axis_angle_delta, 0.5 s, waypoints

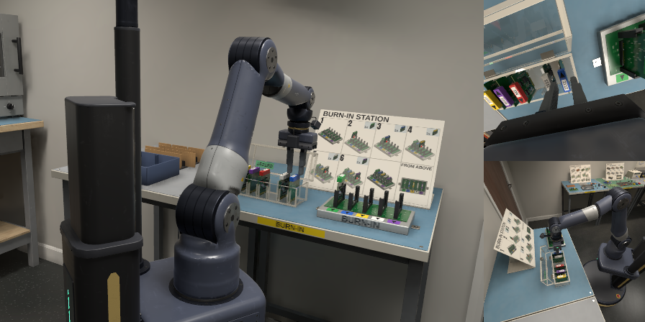R 492 237 105, 0 0 -100, 45 -89 0, 27. Base. Camera -360 -769 431, 53 82 -23, 84 -54 4

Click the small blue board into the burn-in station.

position: 0.0 0.0 -2.2; rotation: 0.46 0.81 -0.36 0.5; gripper: 2.7
base: 0.0 0.0 0.0
